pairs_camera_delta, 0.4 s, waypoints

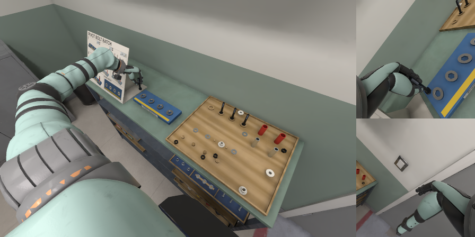R 509 47 20, 5 63 77, 64 -61 46, 81, tips 13 -10 103, 18 89 104, 3 90 105. L -210 -190 765, 8 59 80, -75 57 -34, 1, tips 13 -33 105, 20 -50 106, 5 -43 104. Base. Head 40 47. Camera 581, -6 -63 -77

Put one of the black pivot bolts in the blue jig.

R: position x=+0 y=+0 z=+0 rotation rx=+0.1 ry=-0.1 rz=+0.1 | L: position x=+0 y=+14 z=+9 rotation rx=+6.1 ry=+3.5 rz=-1.0 thumb thumb_x=+2 thumb_y=-4 thumb_z=-1 index index_x=-1 index_y=+4 index_z=-1 middle middle_x=+0 middle_y=+0 middle_z=+0 | base forward=+0 left=+0 turn_left=+0.0
